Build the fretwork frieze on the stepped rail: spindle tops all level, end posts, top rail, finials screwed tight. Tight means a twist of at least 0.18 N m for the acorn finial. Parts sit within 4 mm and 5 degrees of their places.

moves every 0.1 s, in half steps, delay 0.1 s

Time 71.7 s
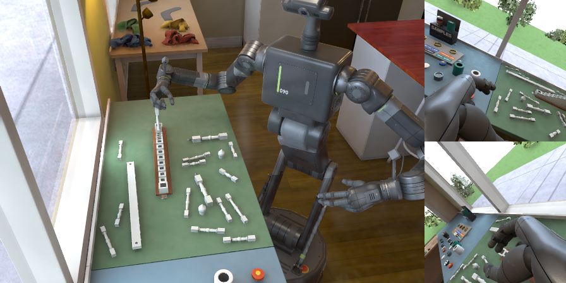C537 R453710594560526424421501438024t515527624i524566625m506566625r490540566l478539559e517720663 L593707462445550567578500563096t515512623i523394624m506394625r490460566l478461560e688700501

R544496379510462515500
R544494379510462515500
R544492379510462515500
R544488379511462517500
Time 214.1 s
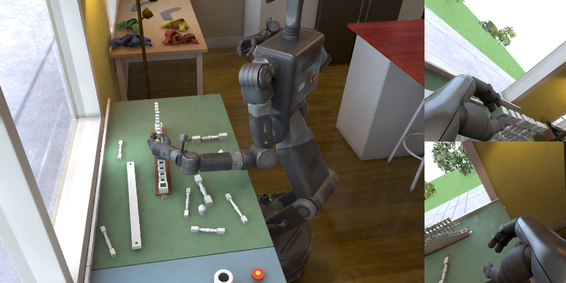C537 R542706721468550420407500537024t515527624i524566625m506566625r490540566l478539559e639711709 L444733571482507598598503518014t517466625i525437626m507437625r490457556l478458551e550741550

Lt499507500i499496500r500500503
Lt499505500i499498500m500498500r500502506l501502505
Lt499502500r500501503l501501503
L497498497t499500500r500503504l501501505
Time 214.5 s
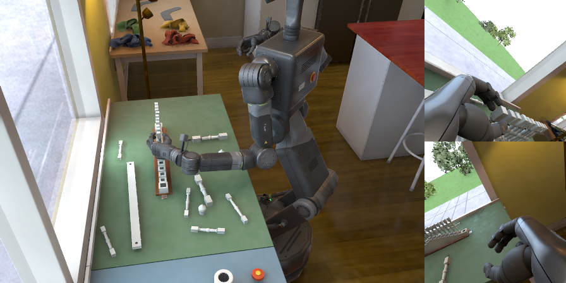C537 R542706721468550420407500537024t515527624i524566625m506566625r490540566l478539559e639711709 L444733571482507598598503518025t516473624i524433626m507433625r490458559l478460553e550741550

L500490487t499500500r500502503l500501504
L502480475r500501503
L507468455497498497500r500500502
L512462440495496494500l501500501
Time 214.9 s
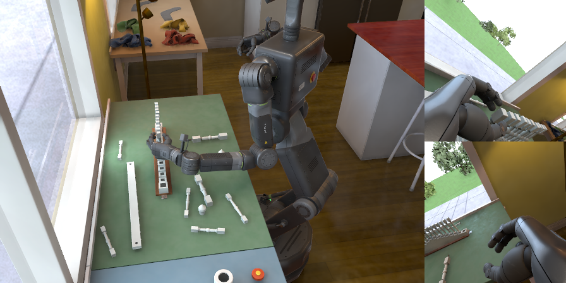C537 R542706721468550419407500537024t515527624i524566625m506566625r490540566l478539559e639711709 L444732569482507598598503518025t515473624i524433626m507433625r490461564l478461558e550741548

L522470427487488488500r500499501
L531484422480482480500t500503500i500498500m500497500r500499501
L535494421475478474500t500504500i500497500m500496500e552472450
L536496422475478471500
